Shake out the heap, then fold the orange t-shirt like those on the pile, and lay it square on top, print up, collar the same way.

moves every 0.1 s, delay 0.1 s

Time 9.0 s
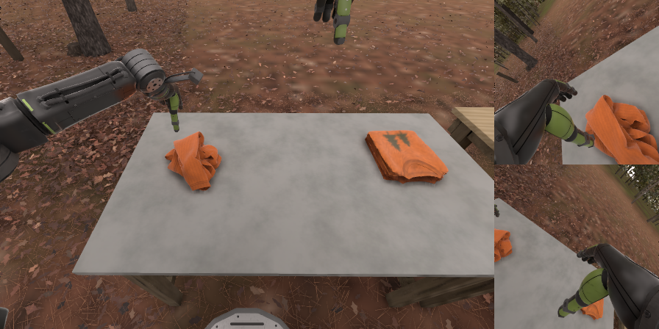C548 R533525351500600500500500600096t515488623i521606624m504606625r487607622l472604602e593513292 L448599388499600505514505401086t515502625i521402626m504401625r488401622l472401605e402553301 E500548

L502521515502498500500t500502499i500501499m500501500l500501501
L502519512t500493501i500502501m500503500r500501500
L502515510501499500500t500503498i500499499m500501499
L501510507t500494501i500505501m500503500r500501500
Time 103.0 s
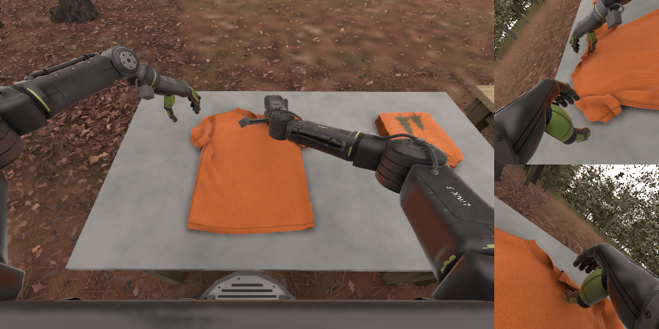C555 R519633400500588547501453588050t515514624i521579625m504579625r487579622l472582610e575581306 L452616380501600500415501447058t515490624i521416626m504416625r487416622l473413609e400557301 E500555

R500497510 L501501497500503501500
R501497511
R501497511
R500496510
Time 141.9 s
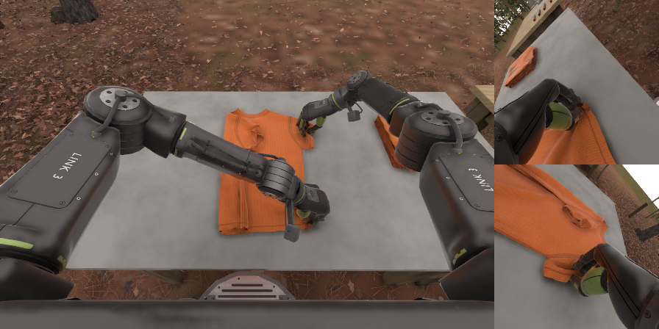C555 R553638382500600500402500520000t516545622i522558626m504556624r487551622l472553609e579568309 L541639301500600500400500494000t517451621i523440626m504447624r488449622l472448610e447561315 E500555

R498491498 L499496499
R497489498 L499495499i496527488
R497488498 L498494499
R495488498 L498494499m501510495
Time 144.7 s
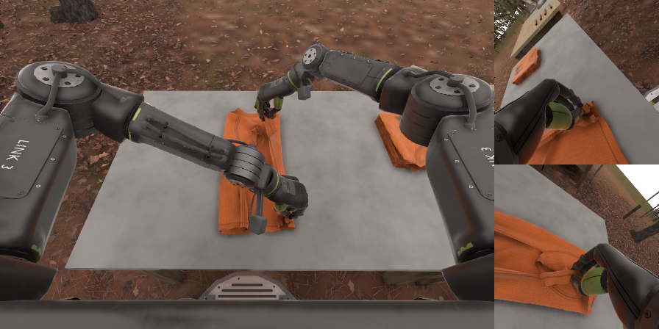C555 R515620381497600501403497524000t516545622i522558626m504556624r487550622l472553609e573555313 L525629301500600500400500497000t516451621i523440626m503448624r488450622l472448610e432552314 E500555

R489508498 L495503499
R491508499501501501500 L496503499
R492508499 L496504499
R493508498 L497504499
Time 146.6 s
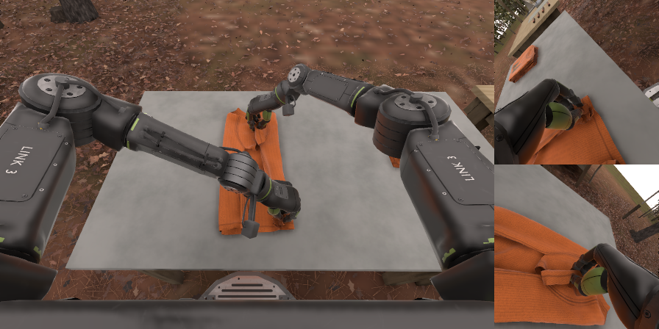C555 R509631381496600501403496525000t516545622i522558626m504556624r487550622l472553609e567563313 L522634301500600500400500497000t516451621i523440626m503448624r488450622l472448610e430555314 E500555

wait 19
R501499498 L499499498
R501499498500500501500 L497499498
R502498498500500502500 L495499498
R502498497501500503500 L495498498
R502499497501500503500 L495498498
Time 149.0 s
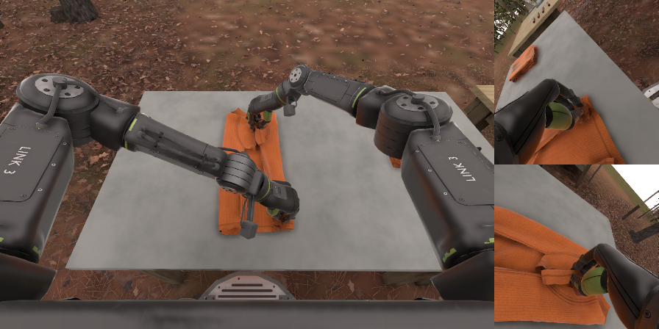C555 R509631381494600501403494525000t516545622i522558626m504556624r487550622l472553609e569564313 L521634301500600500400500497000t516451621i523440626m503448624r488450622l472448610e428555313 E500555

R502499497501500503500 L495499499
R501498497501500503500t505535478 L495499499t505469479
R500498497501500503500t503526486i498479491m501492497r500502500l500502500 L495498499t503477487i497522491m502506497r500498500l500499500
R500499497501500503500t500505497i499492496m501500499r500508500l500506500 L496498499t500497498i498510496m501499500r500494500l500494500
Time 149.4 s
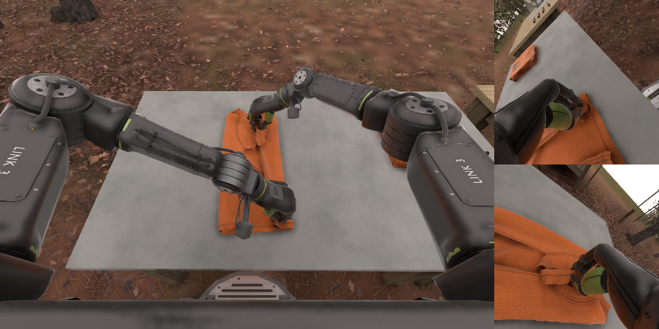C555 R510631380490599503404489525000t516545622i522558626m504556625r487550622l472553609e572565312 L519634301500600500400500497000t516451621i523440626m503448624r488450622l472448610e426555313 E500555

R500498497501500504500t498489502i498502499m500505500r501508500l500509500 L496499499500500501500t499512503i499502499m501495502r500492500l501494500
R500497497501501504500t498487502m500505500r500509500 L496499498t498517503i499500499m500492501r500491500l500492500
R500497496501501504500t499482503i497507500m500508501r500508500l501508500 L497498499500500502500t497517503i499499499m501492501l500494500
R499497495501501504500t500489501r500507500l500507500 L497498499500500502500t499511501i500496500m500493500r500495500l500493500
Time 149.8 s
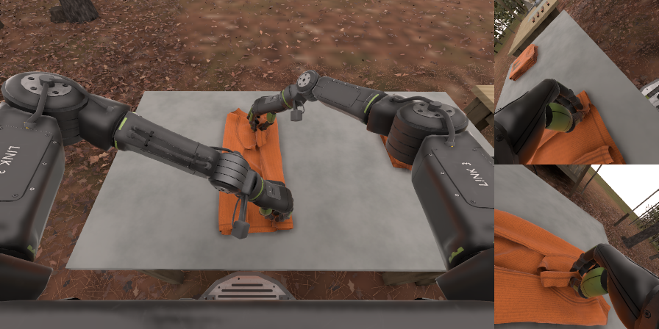C555 R510631380484599504405484525010t515535624i522560625m504561625r487560622l472561609e576566311 L517634301499600500400499497008t515464624i521441625m504441625r488441622l473440610e426554313 E500555

R499497496501501504500t500493500i500507500m500506500r500507500l500508500 L497498499500500502500t500504500i500497500m500497500
R499497496501501505500t500497500i501505500m500504500r500505500 L497498499500500502500t501502500i500496500m500497500r500496500l500496500
R498497496501500505500t500496500i501505500m500505500r500506500l500506500 L497498499500500502500
R499497496501501504500t500495500i500505500m500505500r500505500l500505500 L497499499500500502500t500503500i500496500m500496500r500496500l500496500
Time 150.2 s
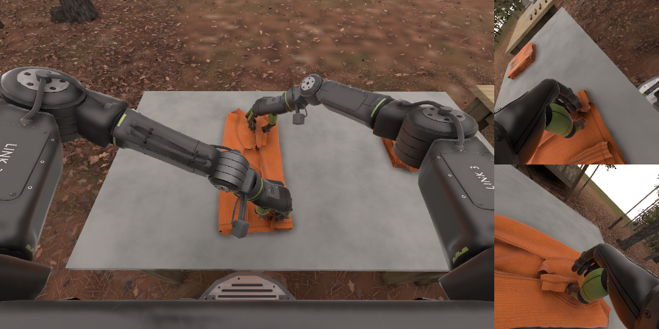C555 R509630378478597506406477526027t515526624i521568625m504568625r487568622l472570609e579568309 L516633301496600500400496497020t515471624i521436625m504436625r488436622l473434610e426552313 E500555

R497497496501501504500t500495500i500505500m500506500r500505500l500506500e504501498 L496499499500500502500
R498498497501501504500t500495500i500505500r500504500 L496498499500500502500t500504500i500496500m500496500r500496500l500496500
R498498498501501503500t500494500i500505500m500505500r500505500l500505500 L496498499500500502500
R497498498501501502500t500496500i500504500 L495498499500500502500
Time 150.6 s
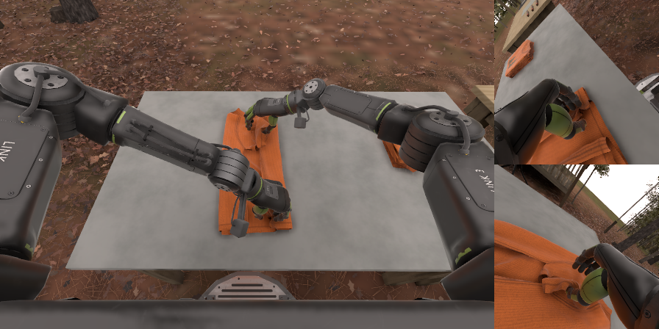C555 R508629378472596508408471527040t515520624i521574625m504574625r487574622l472577609e581569308 L515633301493600500400493497027t515474624i521432625m504431625r488432622l473429610e426550313 E500555

R495498498501501502500 L495498499500500502500
R493499499501501502500 L494498499
R490499499501501502500 L493499498500500502500
R487499499501501502500e494510499 L492499499500500502500
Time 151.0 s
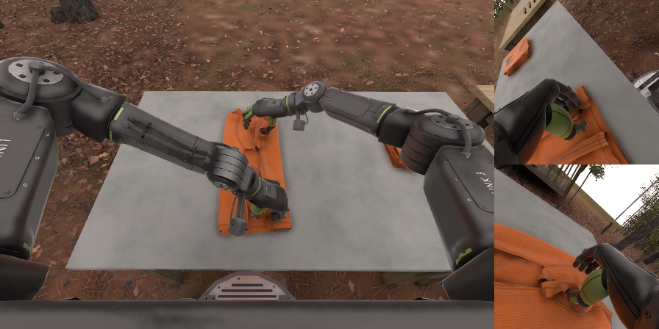C555 R506629378469595509410468528046t515517624i521577625m504577625r487577622l472579609e581570308 L512632301490600500401490497030t515475624i521431625m504431625r488430622l472429610e425549313 E500555

R484499499501501502500e492511499 L492499499500500502500
R484499499501501502500e491506501 L492499499
R484498500501502502500e491502502 L491498499500500501500
R484499499e491502501 L491498499500500501500
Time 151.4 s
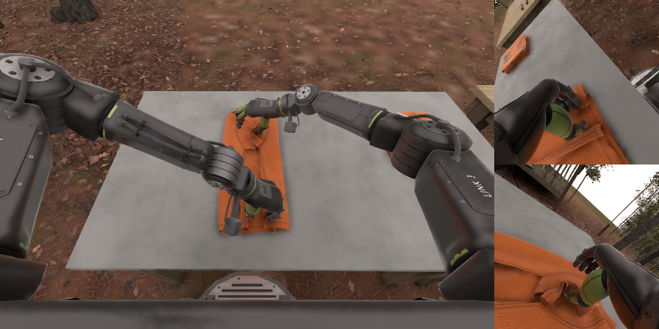C555 R499629378466594511411465529046t515517624i521577625m504577625r487577622l472579609e578573308 L509632301488599500401488497030t515475624i521431625m504430625r488430622l472429610e423547313 E500555

R485499499501502501500e491502502 L490498499500500501500
R488499499501502501500e493501502 L490498499500500501500t500501500i500499500r500499500l500499500
R491499499500502501500 L489495499e492491497
R494498499500502501500 L488491499500498499500i500499500m500499500r500499500l500498500
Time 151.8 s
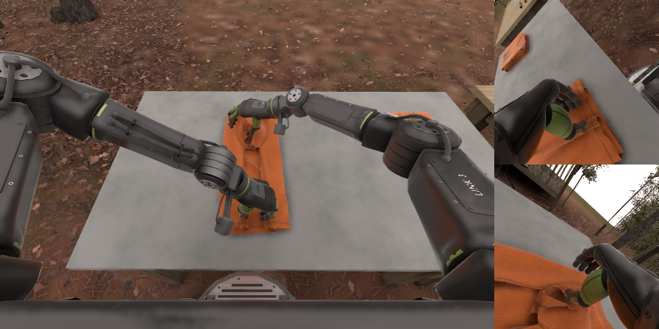C555 R493629378465593513412463531046t515517624i521577625m504577625r487577622l472579609e575573309 L505632301486599500401486497030t515476624i521431625m504430625r488430622l472428610e420545311 E500555

R498495499500502500500 L487485500500497498500t500501500
R501492498 L485482501500496498500t500502500i500499500m500498500r500499500
R503485498499502499500 L485480502501495497500m500499500
R503481496499502498500i500499500 L485481502500494497500i500498500m500499500r500498500l500499500
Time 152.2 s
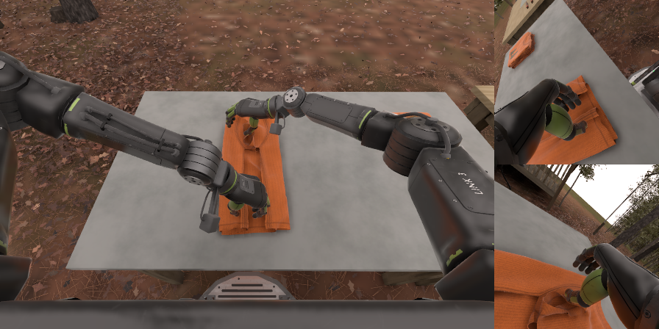C555 R493627378466593513413463534046t515517624i521577625m504577625r487577622l472579609e577570309 L499626301489599499401489492033t515477624i521430625m504429625r488429622l472427610e410541307 E500555

R504478495499502497500 L485484502500494498500i500499500
R505477495499503497500t500501500m500499500r500499500l500499500 L486488502500494498500
R506479495499503497500 L488493502500494498500
R507482495499503497500e507476501 L488496503500493498500t500501500m500499500
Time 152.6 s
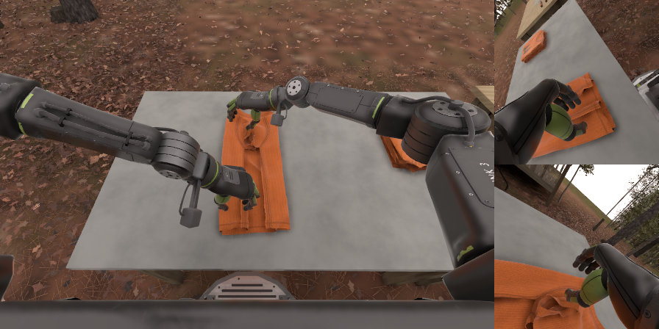C555 R495618376470594513413467538045t515517624i521576625m504577625r487577622l472579609e582560310 L492620303494600499402493483034t515478624i521428625m504428625r488427622l472426610e401539302 E500555

R510485493499503498500e508476500 L487498504500492499500
R514486490498503498500t500501500e513478496 L487498505500492499500
R522486487498504497500i500499500e518477493 L488498505500491499500
R528489483497504496500r500499500e521475490 L488498506500490499500i500499500l500499500
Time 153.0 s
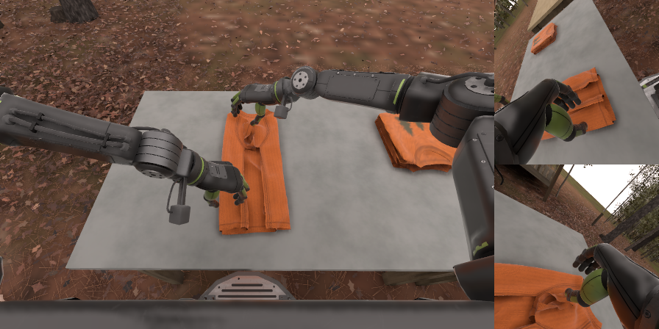C555 R500612373474596512414471543044t515518624i521576625m504576625r487577622l472579609e588549308 L487618305496600498404496472035t515478624i521428625m504428625r488427622l472426610e395540297 E500555

R532488481497505497500m500499500e524472486 L487497507500490499500
R535489478497505497500t500501500l500499500 L487498507500489499500
R536490477497505497500i500499500 L487498508500489498500
R536491476497506497500 L488498508500489498500t500501500m500499500r500499500
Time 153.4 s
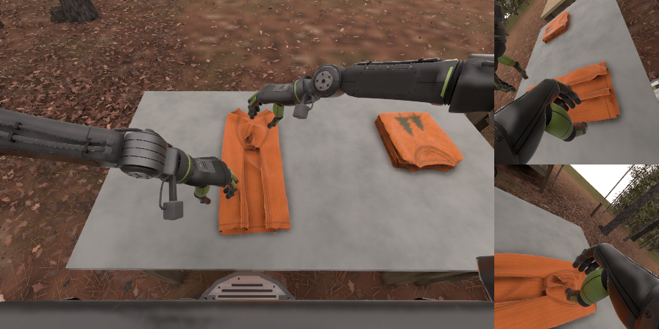C555 R515608365480597511417477550042t515518624i521576625m504575625r487576622l472578609e599537301 L481618309498600497410497456036t515479624i521427625m504428625r488427622l472425610e388543291 E500555

R534492475496506497500 L488498508500488499500
R531493475496505497500t500501500r500499500l501499500 L488498508500488499500
R525496477497505497500m500499500e518489480 L488499508499489499500
R519497478497505497500e516494482 L489499508499489499500i500499500l500499500
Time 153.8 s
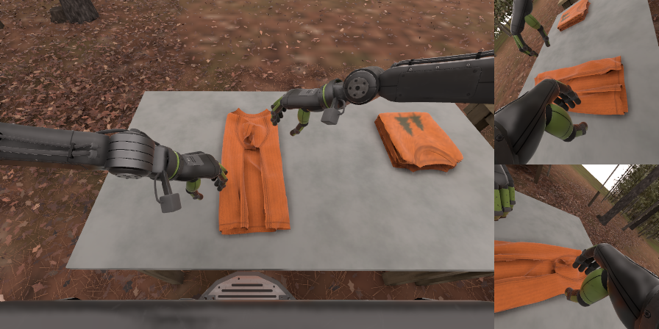C555 R529605355484598508421483558041t515519624i521575625m504575625r487575622l472577609e608529291 L476618313501600497419499441037t515479624i521427625m504427625r487426622l472425610e384545287 E500555

R515499478496506497500e512494485 L489498509500489499500
R511501477497506497500e509493487 L490498508500489499500
R509504475497506498500e507494489 L491499507500490499500
R508507474496507498500e510502489 L491499506500491500500t500501500r500499500l500499500
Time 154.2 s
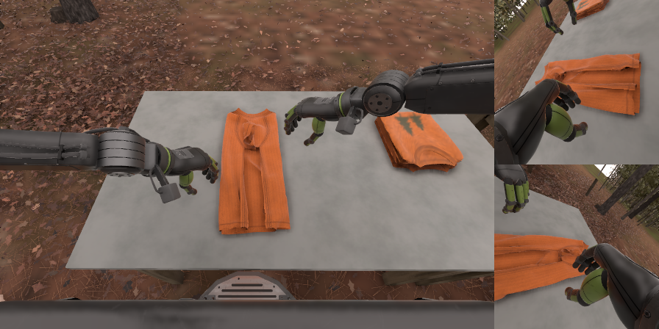C555 R536605345489599505425488566040t515519624i521575625m504574625r487575622l473577609e613526285 L472617317504600496430500429038t515479624i521426625m504427625r487426622l472424610e381546284 E500555

R508509474496507498500e515513487 L492498505500492500500
R508510474497507498500e517521486 L494499505500493499500
R507511474497507498500e517525486 L496499504500494499500
R506511475497507498500e516524486 L496499503500496500500i500499500m500499500
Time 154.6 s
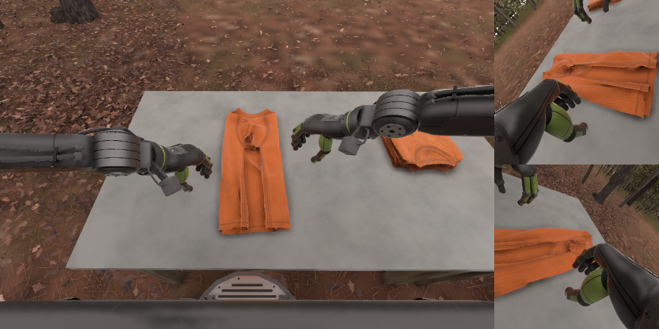C555 R539609334492600501433494574040t515519624i521575625m504574625r487575622l473577609e620534278 L469617320505600496439500421038t514480624i521426625m504427625r487425622l472423610e380547282 E500555

R506511477497506498500e513522487 L497499502500497500500
R505510479498506499500e510518488 L498499501500498500500
R504509481498505499500e508513490
R503507484498504499500
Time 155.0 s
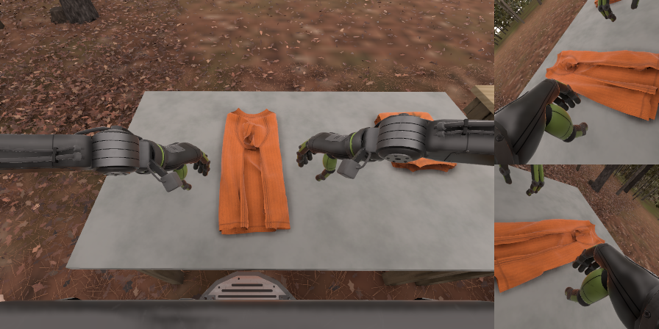C555 R542615325493600498440498580040t515519624i521575625m504574625r487575622l473577609e625542273 L468617321506600496442500419039t514480624i521426625m504426625r487425622l472423610e380547282 E500555

R502505489498503499500
R501503493
R501501496
hold
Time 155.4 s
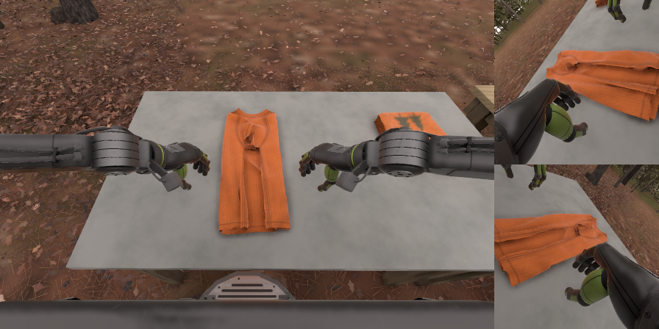C555 R543617321494600496443500582040t515519624i521575625m504574625r487575622l473577609e625543272 L468617321506600496442500419039t514480624i521426625m504426625r487425622l472423610e380547282 E500555

hold
hold
R499497499 L499497499
R499491499e499491501 L499490499e500489500
R500482499e500483500 L500482499e501482501
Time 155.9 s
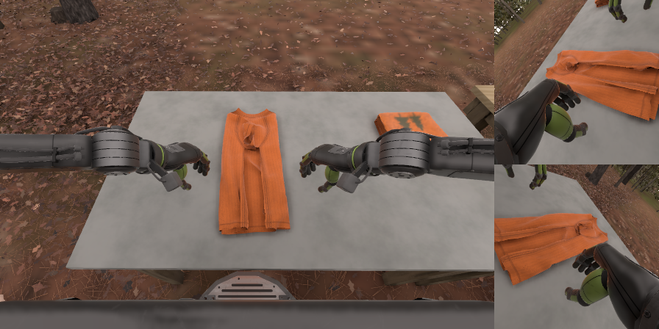C555 R543617321494600496443500582040t515519624i521575625m504574625r487575622l473577609e625542272 L468617321506600496442500419039t514480624i521426625m504426625r487425622l472423610e380545282 E500555

R500475500e500478500 L501475499e500477501
R500472500e500476499 L500473499e500476500
R500476499e500478500 L500477500e500478500
R500479498e500479500 L499479499e500480500
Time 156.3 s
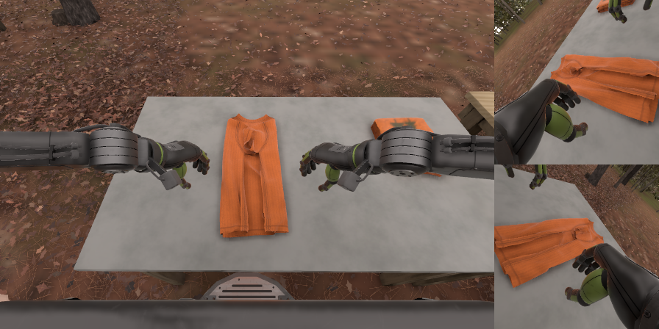C555 R543615321494600496443500582040t515519624i521575625m504574625r487575622l473577609e626541271 L468615321506600496442500419039t514480624i521426625m504426625r487425622l472423610e380544282 E500555

R500479499e500479501 L500478499e500479500
R500483499e499480502 L500483499e501481501
R500491499e499488503 L500492499e502488501
hold
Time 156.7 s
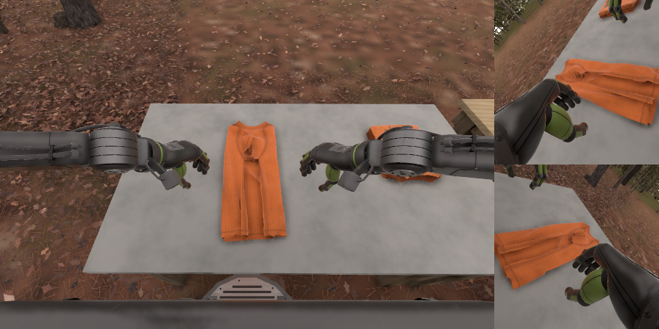C555 R543616321494600496443500582040t515519624i521575625m504574625r487575622l473577609e625542272 L468616321505600496442500419039t514480624i521426625m504426625r487425622l472423610e380546282 E500555

hold
hold
hold
R498500498500501500500 L501500497500499500500
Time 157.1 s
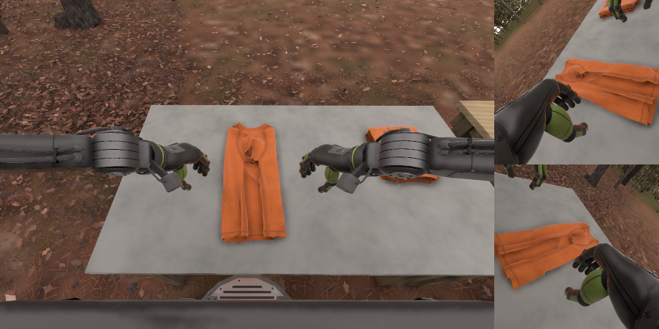C555 R543617321494600496443500582040t515519624i521575625m504574625r487575622l473577609e625543272 L468617321506600496442500419039t514480624i521426625m504426625r487425622l472423610e380546282 E500555

R496503496 L503502496t501501500l500499500
R494506493500502500500 L506506493500499500500
R492509491 L508509490500498500500
R489512488500503500500 L510512487500497500500
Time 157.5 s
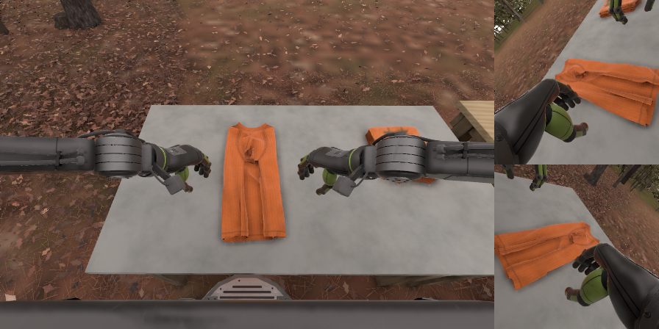C555 R541619319494600496445500583040t515519624i521575625m504574625r487575622l473577609e625545274 L470619319506600496443500418040t515481624i521426625m504426625r487425622l472423610e381549284 E500555

R487514486501504500500 L512514485500496500500m500499500r500499500
R486515485501504499500 L514516484500496500500
R485517484500504500500t500499500 L514517483501496500500
R484518484500504500500 L515518482501497500500
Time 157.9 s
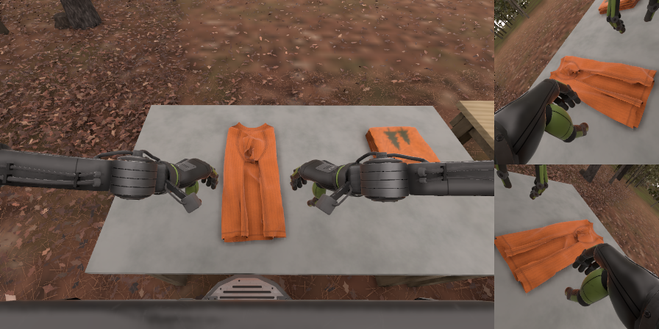C555 R535626313494600497449500586040t515519624i521575625m504574625r487575622l473577609e621552280 L475626313506600496448500415041t515481624i521425625m504425625r487425622l472423610e386557289 E500555

R484519483500504500500 L515519482500497500500t500501500i500499500
R485519483500504500500 L514520483500496500500
R486519484500504500500e484522515 L514519483500496500500e519523511
R487517485501503499500 L512518484500497500500e519521509
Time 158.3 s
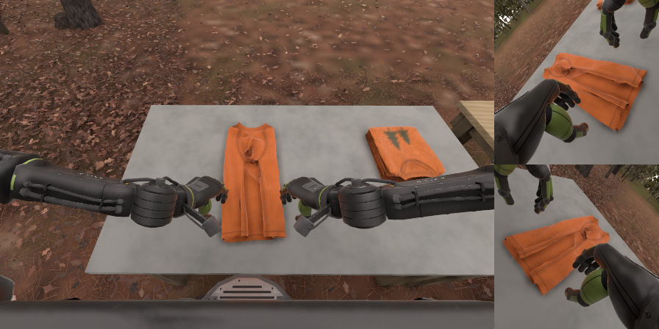C555 R528635306493600497455500589041t515519624i521575625m504574625r487575622l473577609e615562286 L481635306507600497453500412042t515481624i521425625m504425625r487425622l472423610e393568294 E500555

R489517486500503499500 L511517486500497500500r500499500l500499500
R492515489500502500500 L508515488
R494513491500502500500 L506513490500498501500
R495511493 L505511492
